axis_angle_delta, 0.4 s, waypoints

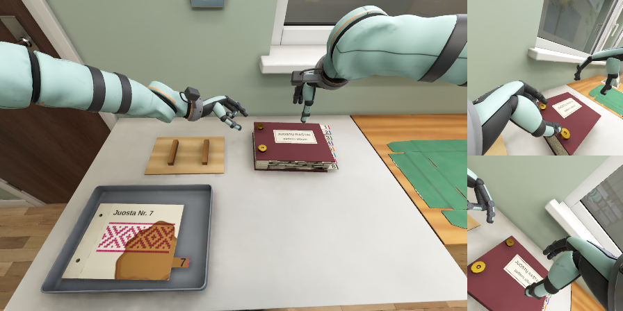R 627 -186 188, 0 1 -100, 100 -6 0, 64, tips 12 1 105, 18 77 105, 3 77 105. L 632 -37 149, -30 -81 -51, -94 35 -1, 28, tips 12 -11 105, 13 -67 106, 5 -37 62. Base. Head -2 31. Camera 247 -3 456, 65 -3 -76, -3 -100 1

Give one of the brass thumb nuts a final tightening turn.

right position: 0.1 -0.3 0.2; rotation: -0.47 -0.06 0.88 0.1; thumb: 0.0 0.0 0.0; index: 0.0 0.0 0.0; middle: 0.0 0.0 0.0
left position: -0.2 0.4 0.2; rotation: 0.03 0.38 -0.92 0.3; gripper: 2.9; thumb: 0.0 0.0 0.0; index: 0.0 0.0 0.0; middle: 0.0 0.0 0.0
base: 0.0 0.0 0.0
